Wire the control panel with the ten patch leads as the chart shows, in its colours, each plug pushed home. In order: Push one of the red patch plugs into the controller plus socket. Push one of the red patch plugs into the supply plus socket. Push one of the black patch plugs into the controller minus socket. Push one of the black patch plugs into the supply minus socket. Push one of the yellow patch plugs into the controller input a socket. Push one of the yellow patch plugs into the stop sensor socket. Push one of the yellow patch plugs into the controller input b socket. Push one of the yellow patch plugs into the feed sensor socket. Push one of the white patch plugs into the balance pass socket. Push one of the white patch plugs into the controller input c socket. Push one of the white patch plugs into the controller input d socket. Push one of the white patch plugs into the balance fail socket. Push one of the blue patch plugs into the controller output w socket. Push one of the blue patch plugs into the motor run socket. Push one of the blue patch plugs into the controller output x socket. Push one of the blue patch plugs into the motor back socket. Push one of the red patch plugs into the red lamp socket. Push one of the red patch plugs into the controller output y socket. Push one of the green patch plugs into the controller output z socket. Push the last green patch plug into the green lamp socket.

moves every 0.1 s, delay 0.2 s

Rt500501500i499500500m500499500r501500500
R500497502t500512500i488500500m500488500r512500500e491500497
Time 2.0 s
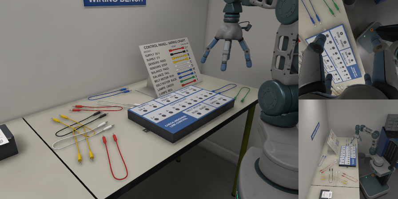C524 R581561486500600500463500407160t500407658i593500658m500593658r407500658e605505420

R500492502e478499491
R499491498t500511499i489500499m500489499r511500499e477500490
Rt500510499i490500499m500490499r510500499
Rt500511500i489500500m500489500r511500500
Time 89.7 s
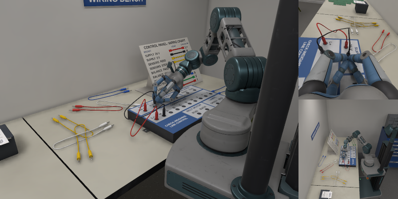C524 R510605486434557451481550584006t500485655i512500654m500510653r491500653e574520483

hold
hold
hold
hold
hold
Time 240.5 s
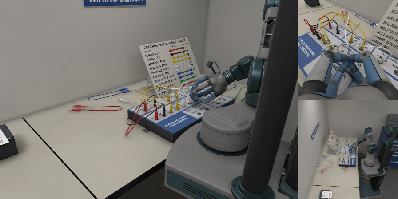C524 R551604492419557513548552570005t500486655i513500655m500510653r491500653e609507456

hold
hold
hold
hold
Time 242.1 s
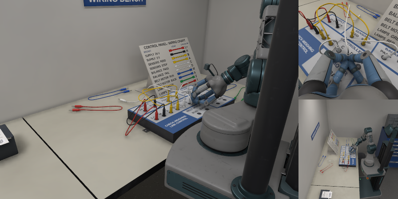C524 R553607491425565512554550568004t500486655i513500655m500509653r492500653e606505455

R500500500t500522486m500471477r528500478
Rt500516491i475500483m500479485r520500486
Rt500502498i494500496m500499498r501500498
R500497500t500492502i508500502m500513504r487500504
R499494500499500497500t500491503i511500503m500514504r486500505
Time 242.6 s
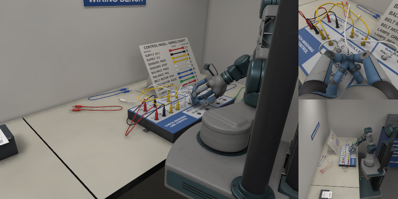C524 R553607491425565512554550568004t500485655i513500655m500509653r491500653e606505455

R495490500497500484500t500490504i513500504
R491488500495499470500t500496502i507500502m500506502
R488488501494499463500t500499500i502500501
R489490501494500461500t500502500i499500500r501500500e452484468
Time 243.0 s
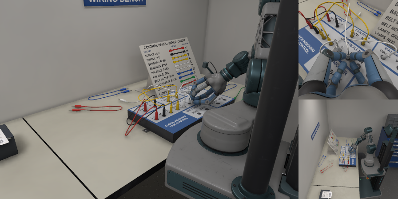C524 R552605491436576510561543567027t500476658i523500657m500522657r479500657e594495446

R490493502494501461500t500506497i491500496m500493497r508500496
R490494503495501464500t500505500i495500500m500496500r505500500
R492496502497500477500t500505500i496500500
R496498500499500490500i498500502m500498502r501500502
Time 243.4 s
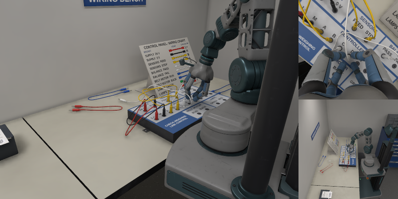C524 R549602491485599502576510564022t500479657i520500656m500520656r481500656e575491439

Rt500504501i496500501m500497501r503500501
Rt500505500i495500500m500496500r505500500
Rt500505500i494500500m500495500r505500500
Rt500506500i494500500m500495500r506500500
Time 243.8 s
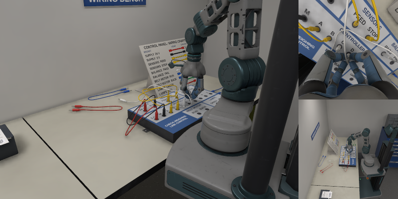C524 R548601491500600500577500564014t500484658i517500658m500517658r484500658e572491440

Rt500505500i495500500m500495500r505500500
Rt500502499i497500499m500498499r503500499
Rt500506496i491500494m500492495r509500494
hold
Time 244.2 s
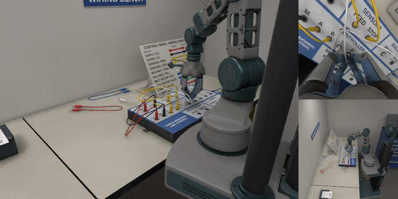C524 R548601491500600500577500564006t500488659i513500659m500514658r488500659e572491440

R500503500t500505497i491500495r508500495
R500505500
R500507500
R500508500
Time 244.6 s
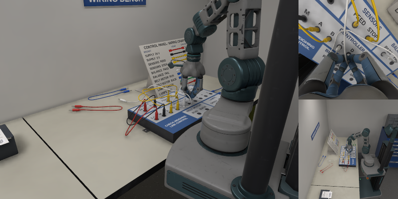C524 R548601491500600500577500564003t500490657i511500657m500512656r489500657e572491440

R501510500
R501510500
R501507500
hold
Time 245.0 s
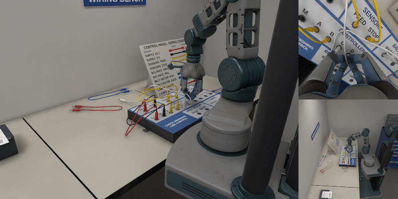C524 R548603492500600500577500564003t500490657i511500657m500512656r489500656e571491441

hold
R500504500i494500498m500494498r506500498
R501501500t500498500i499500499m500500499r500500499
R501500500t500491501i508500501m500507501r492500501
Rt500489501i510500501m500509501r489500501
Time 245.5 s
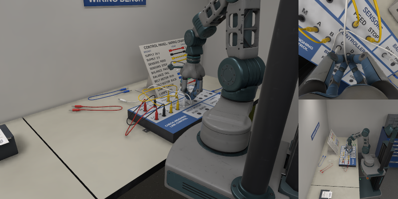C524 R548603492500600500577500564004t500489657i512500657m500512657r489500657e571491441

Rt500490501i511500500m500510501r489500501
Rt500494500i506500500m500505500r494500500
Rt500496500i502500500m500502500r498500500
Rt500495500i502500500m500502500r498500500
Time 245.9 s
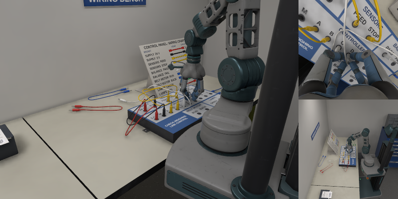C524 R548603492500600500577500564024t500479657i522500657m500522657r478500657e571491441

R499496499i501500500
R499492499
R499486500
R500480500
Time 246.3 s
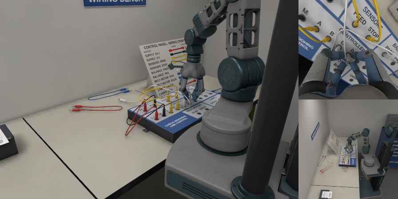C524 R548601491500600500577500564029t500475657i523500657m500523657r477500657e572491440

R500474500t500501500
R499470501500499500500t500504500i498500500m500498500r503500500
R494473503501495501500
R488478504502489502500t500502500i496500499m500496499r504500499
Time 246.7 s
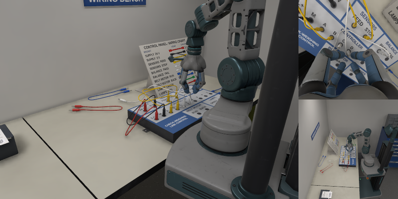C524 R548590491500600500576500565029t500475657i523500657m500523657r477500657e574490434

R480481506503481503500t500508496i486500494m500486494r514500494
R474483509504475503500t500503499i495500498m500495498r505500498
R471486511505472503500t500507497i490500495m500490495r511500495
R469489512506471504500t500495502i507500503m500506503r493500503
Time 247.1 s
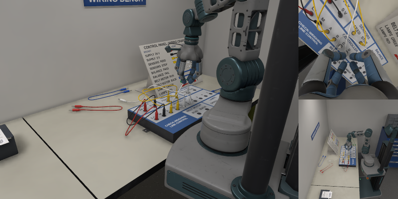C524 R540582494495600504557499582013t500482655i514500654m500514654r486500654e574490432

R469492511507471504500t500497502m500507503
R468494511508471503500m500508504
R467496512509471502500i504500502
R467498512509472502500
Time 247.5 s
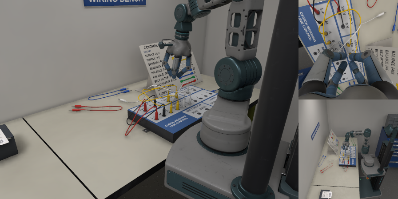C524 R526578499487599510517492598021t500479657i519500657m500519656r481500657e571490435

R467500512509472502500
R466501512510472501500
R466503512511473501500
R466504511511473500500e489503513
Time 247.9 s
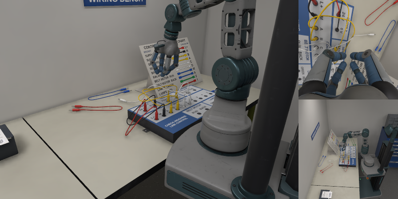C524 R512577505480597516476479595023t500479657i521500657m500521657r480500657e566491440

R467505512512473500500
R468507512512474500500
R467509512513474499500
R467510512513474498500
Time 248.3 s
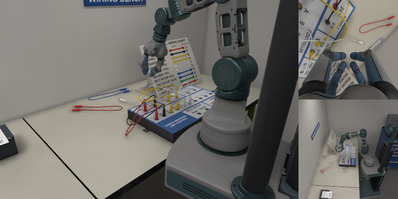C524 R497580510472593523441465573023t500479657i521500657m500521657r480500657e560492446

R468512512514474498500
R468514511514475498500
R469516511515475497500
R470519511515476497500
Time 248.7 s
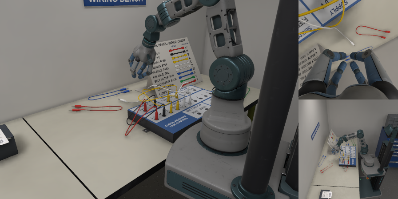C524 R482585515465589528418457536023t500479657i521500657m500521657r480500657e551495451

R472524510515476497500
R475526509515478497500
R480526507512483497500
R487524505508489498500
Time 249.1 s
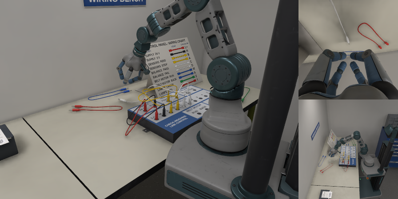C524 R470594520459585534410458495023t500479657i521500657m500521657r480500657e542500457

R494516503504495500500
R499507502
hold
hold
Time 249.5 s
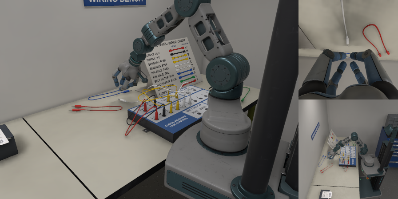C524 R466601521456583535410460483023t500479657i521500657m500521657r480500657e537503461

hold
R500514501501499500500
R500528502501497500500
R500535502501496500500e492517513
R501532502501496500500e495519512
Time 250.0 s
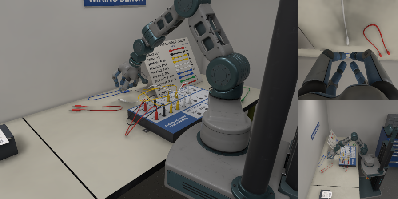C524 R466605522456582535410460481023t500479657i521500657m500521657r480500657e535506463

R501524500e494514509
R500516500
R499508499500499501500
hold
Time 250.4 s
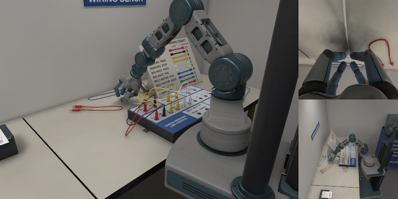C524 R466618522454582534411460477023t500479657i521500657m500521657r480500657e532512467

Ri502500501
Rt500498501
hold
Rt500503501i497500501m500495500r504500500
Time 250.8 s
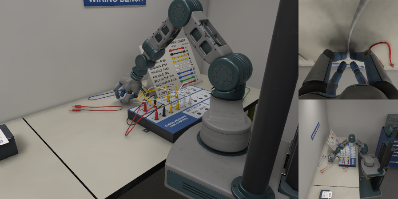C524 R466618522453582534412459476022t500480657i519500657m500521657r480500657e533512467

hold
Rt500499500i501500500r504500500
Rt500509494i485500491m500485491r514500492
Rt500518488i472500481m500473481r527500482
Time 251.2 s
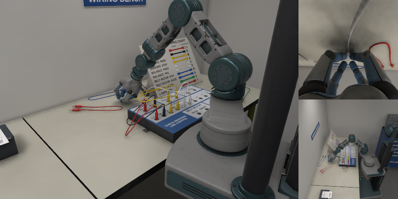C524 R466618522453582534412459476016t500482658i518500658m500517658r483500657e533512467

Rt500526483i462500471m500465472r535500472
Rt500517490i473500482m500477484r523500484
Rt500513493i478500486m500483489r517500489
R500500500t500508497i486500493m500491495r509500495
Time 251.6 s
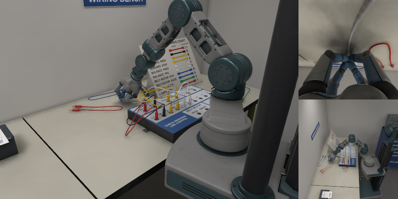C524 R466619522453582534412460476003t500486654i513500654m500508652r491500652e533512467

R500497500
R500494500i486500492
R500489500
R500485500
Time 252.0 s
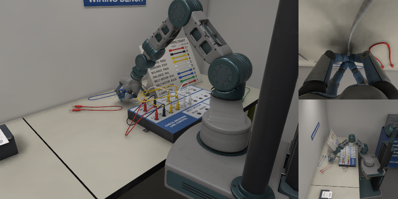C524 R466617522454582534412460476004t500486655i513500655m500509653r490500653e533511467

R500483500
R500484500
R500490500
hold
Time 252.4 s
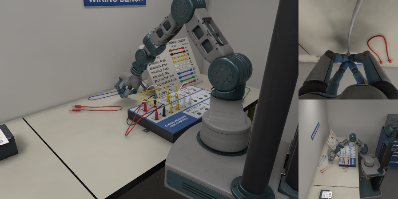C524 R466611522454582534412460476004t500486655i513500655m500509653r490500653e535508465

hold
hold
R501487499499501500500
R502472498496503501500
R503460498490508502500t500509495i483500490m500488493r512500493
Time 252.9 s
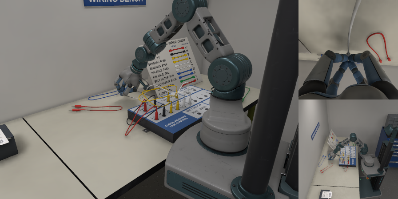C524 R466610522454582534412460477004t500486655i513500655m500509653r490500653e536507464

R504456498484513503500
R504456498480515504500t500512493i479500487m500484490r516500490
R506457497479517504500t500515491i476500483m500481486r520500486
R512460496479518503500t500517489i472500480m500477483r523500483
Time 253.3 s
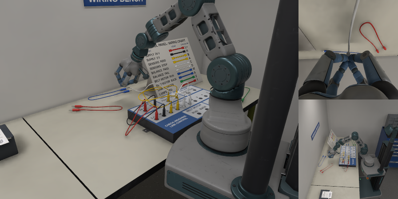C524 R467593521455585526411454497004t500486655i513500655m500509653r490500653e543501460

R517464493480519503500t500520487i469500477m500474480r526500480
R523469491480520503500t500522485i466500473m500471477r529500476
R527473490480520503500
R530477489480521503500r529500477
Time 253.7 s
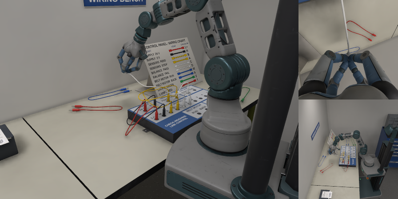C524 R473576518455589512418454534003t500486655i513500655m500508653r491500653e549497459

R531481487481522502500m500472477
R533484486481523502500
R533485487482523502500
R534486487483523502500e523497491
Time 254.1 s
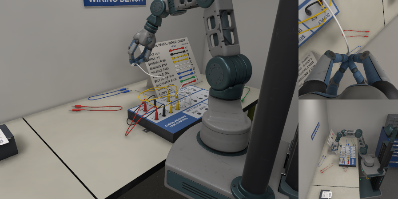C524 R486567512454589503437465569003t500486655i513500655m500508652r491500653e557495455

R534487487483524503500
R536488487484524503500
R537490489484525503500
R538493492485525504500
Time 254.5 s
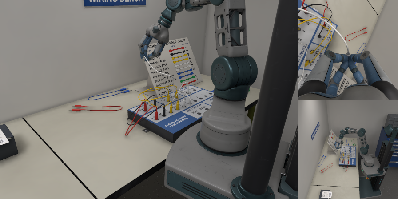C524 R500560507450587498468483593003t500486655i513500655m500508652r491500653e567493450

R539496494486525505500
R540500497487525505500
R540504501488524506500
R540508504489524507500
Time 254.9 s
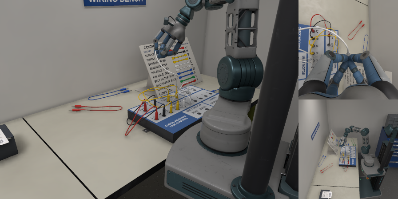C524 R517558504445583500505503600003t500486655i513500655m500508652r491500653e576491442

R540511507489524507500t500517489i472500479m500478483r523500483
R540513509490524508500t500512493i479500487m500485490r516500490
R539514510491523510500t500514491i476500484m500482487r519500487
R539516512492522511500t500517490i472500481m500478484r522500484
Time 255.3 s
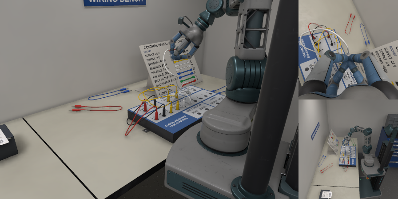C524 R534561506438578509538521590003t500486655i513500655m500508652r491500653e583491439

R538518514492522511500t500516490i474500481m500479484
R536521519493521512500t500514492i477500485m500482488r518500488
R533523524494519513500i476500484m500481487r519500487
R528527530495516512500i477500485m500483488r518500488
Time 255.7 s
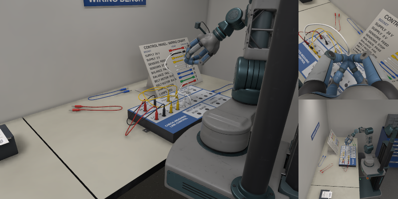C524 R550568512430569522560539569003t500486655i513500655m500509653r491500653e593493442

R523532536497513510500i476500484m500481487r519500487
R518539537498508506500t500517490i473500481m500478484r523500484
R514545533t500519488i469500477m500474481r526500480e522534539
R508544520t500522485i466500473m500471477r529500476
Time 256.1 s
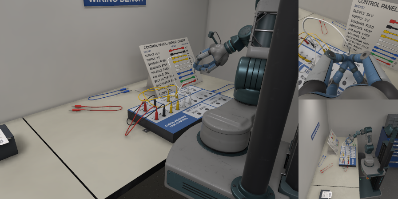C524 R562581526426558533566554552003t500486655i513500655m500509653r491500653e604503458

R504537507
R500525501m500472477r529500477
R499515500t500520487i469500476m500474480r526500480
R500507500t500515491i476500483m500481486r519500486
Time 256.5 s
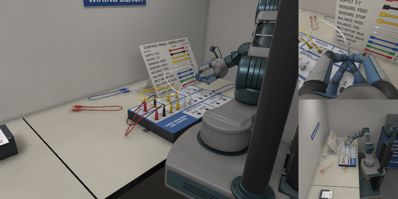C524 R565598533425558533566555551003t500486655i513500655m500508652r491500653e609513468

R499503500t500509495i483500490m500489493r512500493
Rt500508496i486500492m500491495r509500495
R500501500
R500500500r510500494
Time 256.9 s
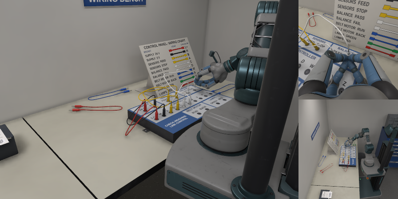C524 R565601533426558534566555551004t500486655i513500655m500509653r490500653e609514469

hold
hold
hold
R499504501502499500500
R499508502504497500500
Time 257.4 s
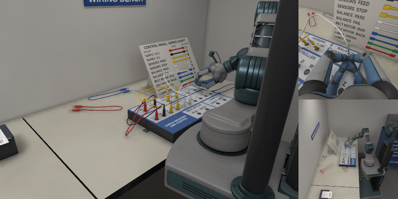C524 R565601533426558534566555551004t500486655i513500655m500509653r490500653e609514469

R499509502
R500508501
R500505500
hold
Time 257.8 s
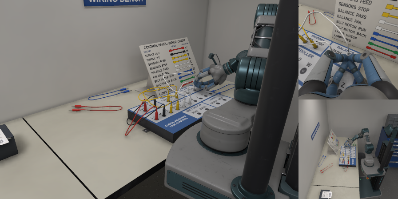C524 R564604534425557534565553555004t500486655i513500655m500509653r490500653e610517471

hold
hold
hold
hold
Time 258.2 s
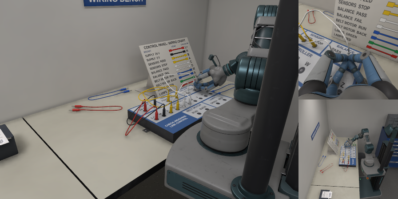C524 R564605534425557534565553555004t500486655i513500655m500509653r490500653e610518471

hold
R503501498499500498500
R505503497498500497500
R504504498497501496500
R502505499497501496500
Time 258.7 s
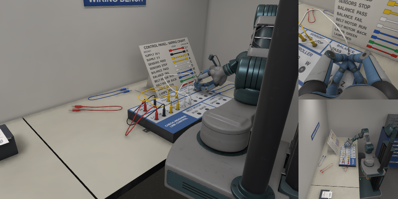C524 R565605533426559533566552554005t500486655i513500655m500509653r490500653e610517470

R500505500497500495500t500511494i481500488m500486491r514500491
R500505500497500495500t500514492i477500485m500482488r518500488
R499504500t500516490i473500482m500479485r522500485
Rt500514492i477500485m500483488r518500488
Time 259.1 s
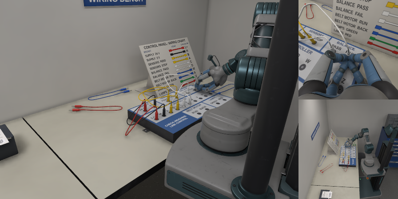C524 R566607533430565531569550552004t500486655i513500655m500509653r490500653e608515470

Rt500516490i473500481m500479485r521500485
R500501500t500519488i470500478m500476482r524500482
Rt500522485i465500472m500471477r529500476
Rr529500477
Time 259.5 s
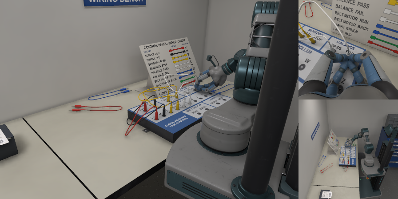C524 R566607533431565531570550551003t500486655i514500655m500508652r491500653e607515470

R500500500i466500473m500472477r528500477
Rt500516491i474500482m500480486r520500486
Rt500502498i493500495m500499498r501500498
R500497499t500492502i508500501m500513504r487500504
R499494500499500497500t500490503i511500502m500515505r486500504
R496490501494500485500t500489503i512500503m500512504r489500504
R491488503488499473500t500495501i506500502
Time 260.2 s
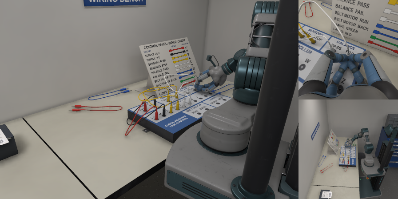C524 R566607533431566531570550551012t500483655i515500655m500514654r485500654e606513469

R488488504485499466500t500499500
R489490505484500464500t500504500i496500500m500498500r502500500
R490491505484501463500t500506498i490500496m500490496r510500496
R489493504485501465500t500504500i495500500m500496500r504500500
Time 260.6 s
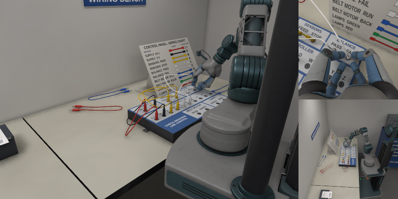C524 R564603534462591517585528545028t500476657i524500658m500523657r477500657e584502466

R491496502491500478500t500504501i496500501m500497501r503500501
R496498501496500491500t500502501i499500502m500500502r501500502
R502499500t500504500i496500501m500497501r503500501
R500500500500500499500t500505500i495500500m500496500r505500500
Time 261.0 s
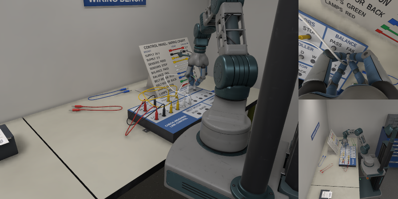C524 R561601535498600501591501542018t500481658i518500657m500518657r482500657e568502471

Rt500505500i494500500m500495500r505500500
R499500500t500505500i494500500m500495500r505500500
Rt500505500i499500500m500495500r505500500
Rt500500499m500495500r500500499
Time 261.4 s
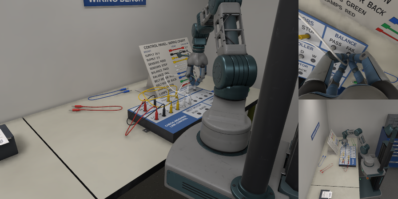C524 R562601535500600500591500542008t500486658i513500658m500514657r487500658e567502471

Rt500507497i489500495m500491496r510500495
Ri487500495m500491495
R500503499t500507497i488500495
R500506499r509500496
